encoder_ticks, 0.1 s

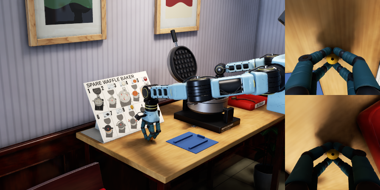R joints 82 33 -95 56 -90 77 -35, 599 -272 26, 0 1 -100, -53 -85 -1, 0, tips 19 -7 131, 19 9 131, -19 8 131, -19 -7 131. L joints 81 59 -96 73 -90 75 5, 529 416 26, 1 0 -100, 99 -14 1, 2, tips 18 9 131, 19 -10 131, -19 -8 131, -19 6 132. Torso joints 662. Base. Camera -495 1502 664, 68 -68 -28, -71 -71 1
2976,2427,964,2682,1026,2929,1650,0,19,-7,131,19,9,131,-19,8,131,-19,-7,131,2970,2723,960,2875,1019,2906,2109,2,18,9,131,19,-10,131,-19,-8,131,-19,6,132,662,0,0,2048

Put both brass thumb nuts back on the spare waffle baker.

2977,2428,964,2685,1026,2930,1646,0,19,3,126,19,-7,124,-19,-4,125,-19,6,125,2972,2723,960,2874,1020,2908,2112,0,18,0,127,19,6,125,-19,5,124,-19,-9,124,662,0,0,2048
